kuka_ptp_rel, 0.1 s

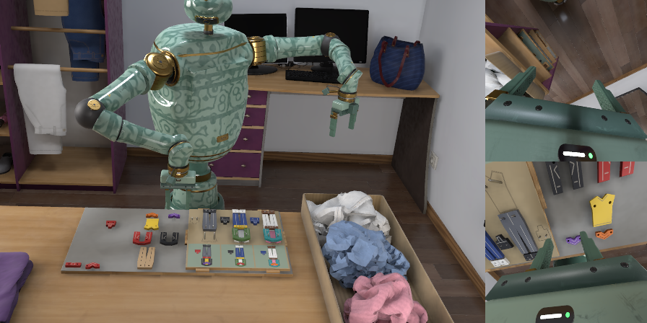R joints 56 77 -87 130 83 -82 -56, 291 -331 77, 1 -1 -100, -67 -74 0, 52. L joints 107 60 -108 105 123 -98 73, 456 326 239, 0 0 -100, 0 100 0, 110. Torso joints 382. Base. Camera 1563 -1374 1042, -62 65 -43, 71 71 6

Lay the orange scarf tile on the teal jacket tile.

R: PTP_REL {A1 -2.49, A2 3.98, A3 -1.25, A4 1.62, A5 -3.94, A6 4.30, A7 -2.03}
R: GRIP(49.8)
L: PTP_REL {A1 -0.01, A2 -0.04, A3 0.00, A4 -0.05, A5 0.01, A6 0.00, A7 -0.01}
